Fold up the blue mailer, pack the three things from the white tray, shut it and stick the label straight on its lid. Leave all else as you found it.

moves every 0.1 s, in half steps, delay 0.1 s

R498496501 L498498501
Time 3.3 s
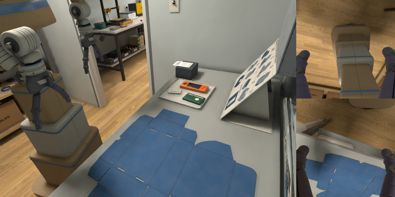C534 R414584366500600500525500597126t500426646i500574647e351547384 L429576447500600500475500403126t500575646i500426647e433485495

Lt500502499i500498499
L497498502t500510494i500490495
Lt500519488i500480489
R498498504 Lt500523483i500476484
Lt500518485i500480486
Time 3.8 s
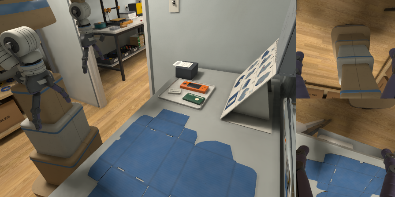C534 R414584366500600500525500597126t500426646i500574647e351547384 L429576447500600500475500403126t500592635i500409638e433485495

Lt500509491
Li500495496
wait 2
Rt500498499i500503499
Rt500490494i500510495
Rt500481488i500520489
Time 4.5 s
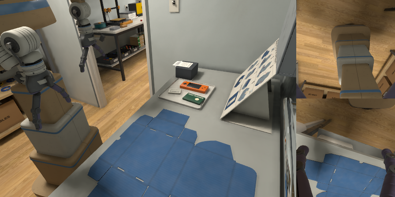C534 R414584366500600500525500597126t500423644i500577646e351547384 L429576447500600500475500403126t500601627i500398629e433485495

Rt500476483i500524484
Rt500482485i500520486
Rt500491491
hold
hold
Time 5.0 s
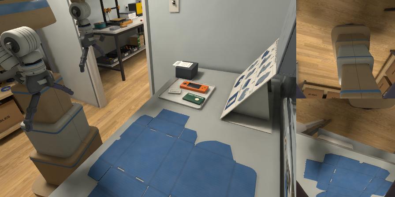C534 R414584366500600500525500597126t500399627i500602629e351547384 L429576447500600500475500403126t500601627i500398629e433485495

hold
B502500497
B509500488
B518500477
L503498501 B526499466
B532499458
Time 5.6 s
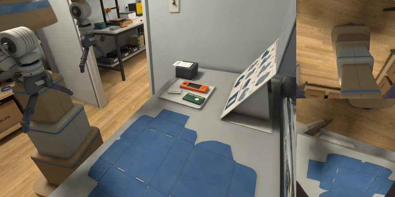C534 R414584362500600500529500596126t500399627i500602629e354546382 L433576442500600500471500404126t500601627i500398629e441485487

B537499452
B540499449
B539499449
B537499453
B533499458
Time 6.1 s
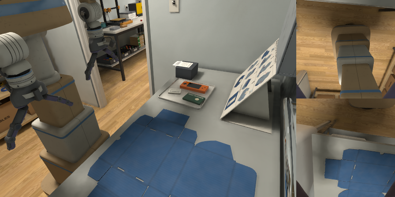C534 R416584344500600500545500589126t500399627i500602629e359547375 L449576420500600500455500411126t500601627i500398629e464485463

B525499467
B517499478
B508500489
R497496503
hold
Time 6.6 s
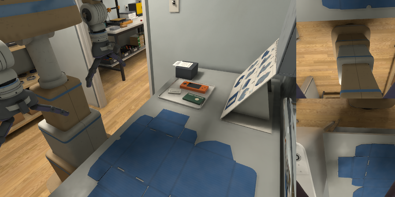C534 R415584336500600500553500585126t500399627i500602629e360547372 L454576408500600500447500415126t500601627i500398629e472485453

hold
hold
hold
hold
hold
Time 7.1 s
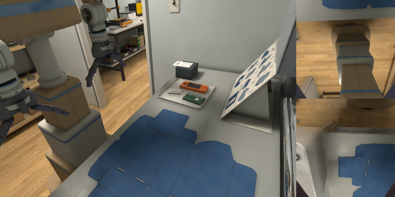C534 R415584336500600500553500585126t500399627i500602629e361547372 L454576408500600500447500415126t500601627i500398629e472485453

E501500
E516503
E541508
E565514
E572515
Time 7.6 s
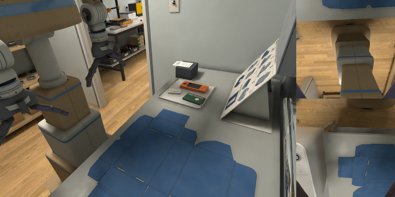C534 R415584336500600500553500585126t500399627i500602629e361547372 L454576408500600500447500415126t500601627i500398629e472485453

E557512
hold
hold
hold
hold
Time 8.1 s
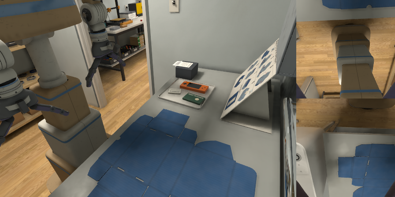C534 R415584336500600500553500585126t500399627i500602629e361547372 L454576408500600500447500415126t500601627i500398629e472485453

hold
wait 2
R503496501499498498500
R518492498495494496500
R539484495489486490500
R566474492482474486500
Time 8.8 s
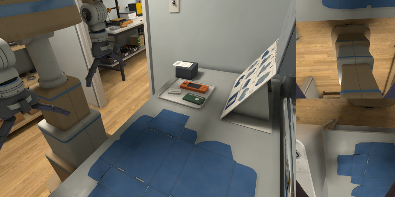C534 R419583335503600497549501587126t500399627i500602629e362546371 L454576408500600500447500415126t500601627i500398629e472485453

R591462491476464480500
R612452494468454475500e528484461
R629442502463446471500e529480456
R640434517457436468500
R647426531453428466500
